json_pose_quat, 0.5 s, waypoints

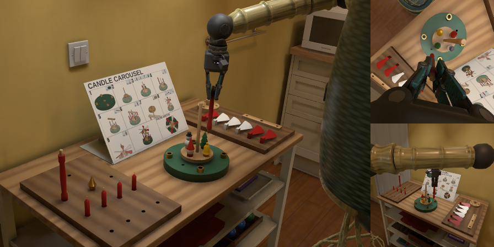R 598 -411 252, 1 1 -100, 92 39 2, 14. Base. Camera 143 893 752, 36 -84 -41, -91 -41 6
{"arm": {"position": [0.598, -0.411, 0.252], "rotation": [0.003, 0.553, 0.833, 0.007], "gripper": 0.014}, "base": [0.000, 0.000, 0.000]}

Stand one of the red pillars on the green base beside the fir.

{"arm": {"position": [0.588, -0.401, 0.200], "rotation": [0.002, 0.537, 0.844, 0.002], "gripper": 0.000}}
